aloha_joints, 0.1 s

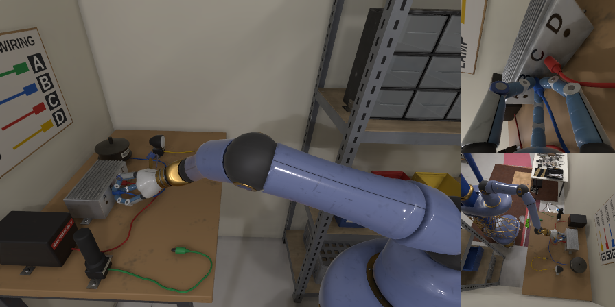R joints 8 72 -40 76 141 55 57, 765 -285 42, 93 1 -38, -38 1 -93, 10, tips 0 -13 145, 10 6 145, -11 8 146. Torso joints 486. Base. Camera 414 253 552, 1 -83 -55, -100 -3 2
[0.137, 1.263, -0.698, 1.329, 2.466, 0.962, 0.995, 0.07, 0.000, -0.013, 0.145, 0.010, 0.006, 0.145, -0.011, 0.008, 0.146, 0.486, 0.000, 0.000, 0.000]

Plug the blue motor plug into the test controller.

[0.142, 1.280, -0.691, 1.278, 2.460, 0.934, 1.015, 0.11, 0.000, 0.008, 0.132, -0.018, -0.011, 0.122, 0.017, -0.010, 0.123, 0.486, 0.000, 0.000, 0.000]
